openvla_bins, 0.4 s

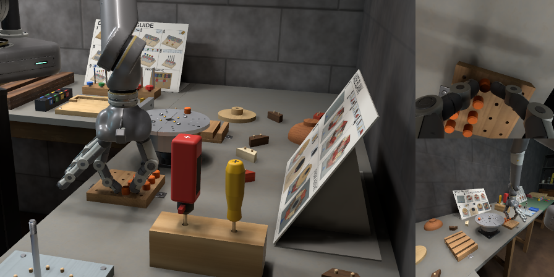R -176 96 1036, -3 95 32, -100 -1 -5, 15, tips 0 -20 176, 30 125 157, 0 18 178, -30 124 157. Camera 478, 3 -94 -33

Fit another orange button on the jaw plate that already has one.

129 116 124 128 128 128 0 128 133 126 128 119 135 128 121 125 128 119 135
